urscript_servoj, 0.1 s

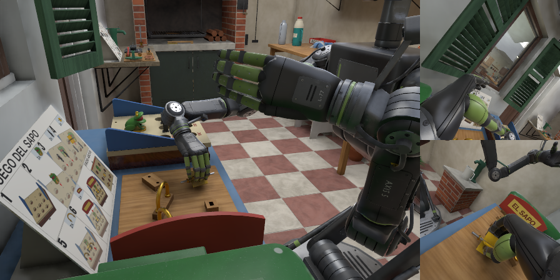R joints 57 17 -45 53 99 -92 -86, 519 -66 38, -10 27 -96, -33 90 29, 14, tips 15 30 124, 21 63 125, 4 56 125, -12 62 121, -28 56 110. L joints 43 21 28 108 80 -82 48, 492 267 429, 19 -98 -5, -94 -17 -29, 96, tips 15 12 123, 21 -106 124, 4 -106 125, -13 -107 122, -28 -104 102. Torso joints 305. Base. Camera 660 710 518, -19 -89 -41, -98 21 1
servoj([0.9986, 0.3048, -0.7828, 0.9271, 1.7300, -1.5974, -1.5024]) # right
rq_move(217) # right
set_thumb([0.015, 0.030, 0.124]) # right
set_index([0.021, 0.063, 0.125]) # right
set_middle([0.004, 0.056, 0.125]) # right
set_ring([-0.012, 0.062, 0.121]) # right
set_little([-0.028, 0.056, 0.110]) # right
servoj([0.7564, 0.3627, 0.4907, 1.8839, 1.3928, -1.4398, 0.8448]) # left
rq_move(0) # left
set_thumb([0.015, 0.012, 0.123]) # left
set_index([0.021, -0.106, 0.124]) # left
set_middle([0.004, -0.106, 0.125]) # left
set_ring([-0.013, -0.107, 0.122]) # left
set_little([-0.028, -0.104, 0.102]) # left
set_torso([0.305])
set_base([0.000, 0.000, 0.0000])

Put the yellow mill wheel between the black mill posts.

servoj([1.0184, 0.3145, -0.7712, 0.9614, 1.7379, -1.6160, -1.4586]) # right
rq_move(254) # right
set_thumb([0.015, 0.039, 0.122]) # right
set_index([0.020, 0.056, 0.123]) # right
set_middle([0.004, 0.052, 0.124]) # right
